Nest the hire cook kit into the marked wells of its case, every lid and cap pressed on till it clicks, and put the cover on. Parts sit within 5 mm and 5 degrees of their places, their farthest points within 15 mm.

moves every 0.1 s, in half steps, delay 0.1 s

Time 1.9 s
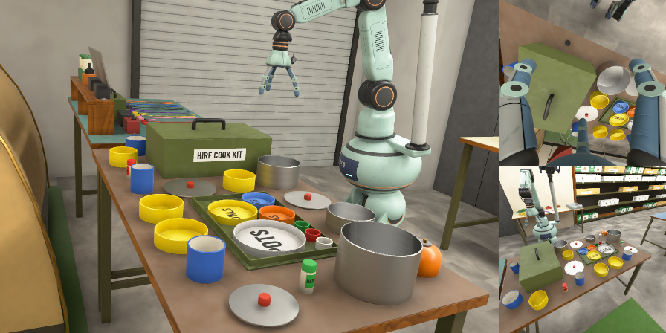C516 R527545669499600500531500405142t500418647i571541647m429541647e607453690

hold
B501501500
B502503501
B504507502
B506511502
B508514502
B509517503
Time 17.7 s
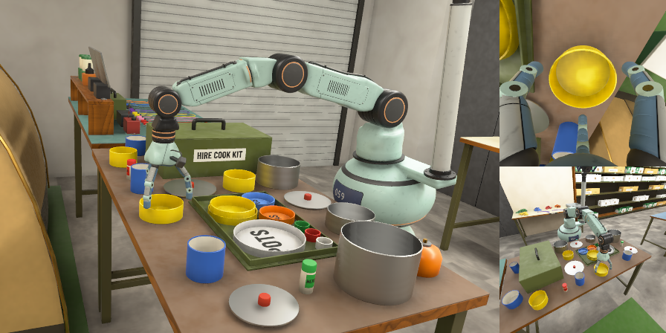C516 R450609529500600500402500480129t500427648i563536649m438536649e526523563

R500512500t500496499i505503498m495503498
Rt500492498
Rt500491497i510506496m489506496
Rt500497499i504502498m496502498
Rt500506500i497498499m503498499
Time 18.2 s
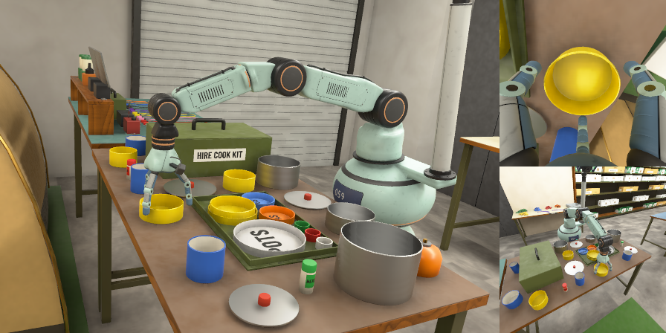C516 R450611529500600500402500480137t500424647i566538647m434538647e526524563

Rt500517500i490494500m510494500
Rt500513500i490494500m510494500
Ri490494500m510494500
Rt500495501i497498501m503498501
Rt500501502i491495502m510495502
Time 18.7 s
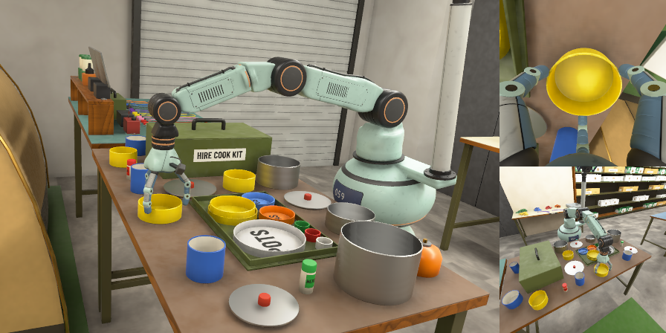C516 R450611529500600500402500480114t500436647i557532647m443532646e526524563

Rt500509502i483491502m517491502
Ri482491501m518491501
R500498500
R500486500i483493501
R502470500
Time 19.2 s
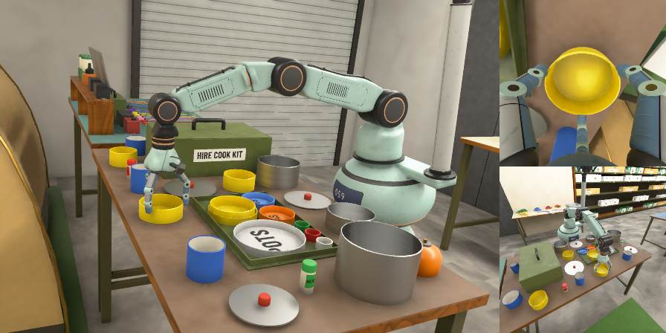C516 R450610529500600500402500480112t500435648i556530648m444530647e526524563

R512452502500496500500
R527440506500492500500
R557444511500486498500
R583458515500478498500
R598470518500476500500
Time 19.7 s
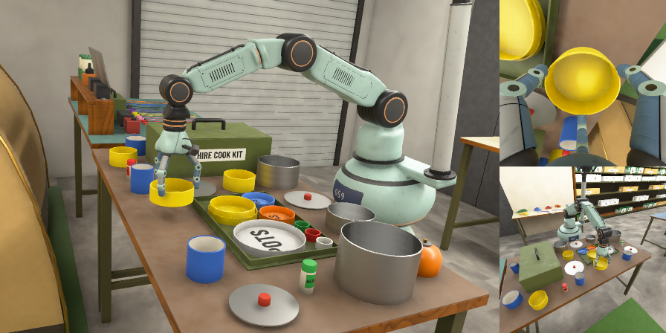C516 R462597530500600500405500470112t500435648i556530648m444530647e534501565

R603478520502474500500
R605482519502472498500
R603486520502474498500
R596492519502476498500
R586500516500478498500
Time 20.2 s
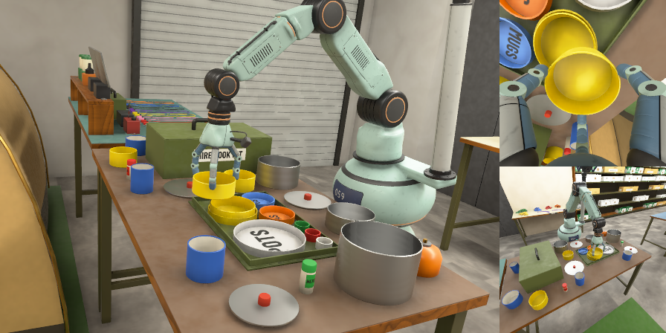C516 R490592536499600500415499447112t500435648i556530648m444530647e551478569

R559512511500484498500
R531520505502492498500
R512518502
R504514501
R500506500500500498500
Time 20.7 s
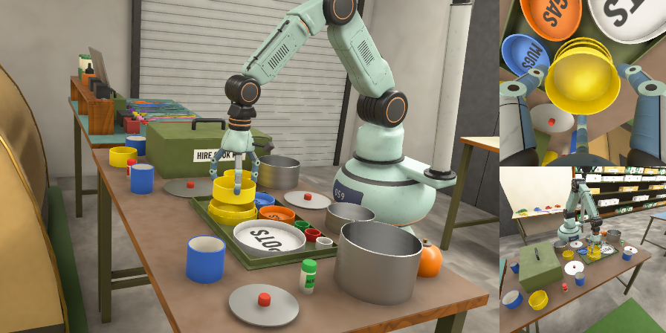C516 R498596537500600501419500441112t500435648i556530648m444530647e554475569

R500502500
Rm518493501
hold
R500502500
R498514498500500502500
R497528496
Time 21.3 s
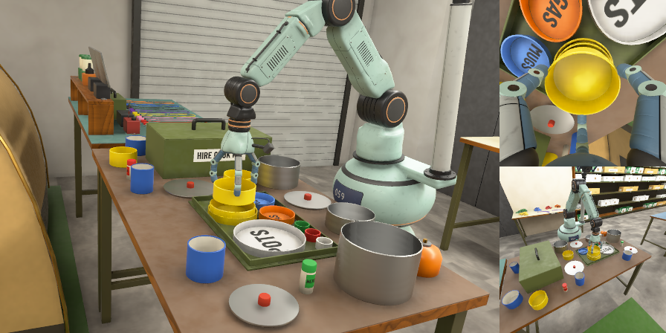C516 R498597537500600500419500441112t500435648i556530648m444530648e553476568

R500542498
R500548500
R500538502
R502522502
R502510500
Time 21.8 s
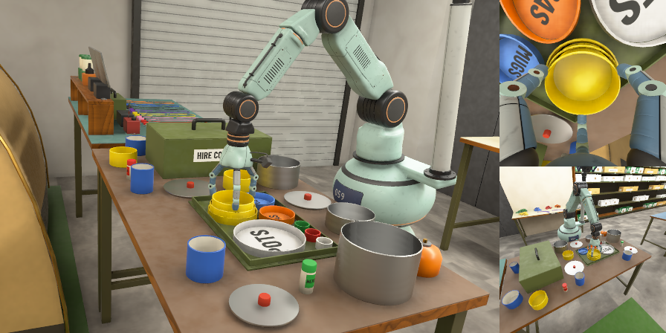C516 R498608537500600501419500441112t500435648i556530648m444530648e549481566

hold
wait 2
R500498500t500505500i491497501m509497501
Rt500501500i500500501m500500501
R500498500t500498500i502501500m498501500
R498496500t500495500i503502500m497502500
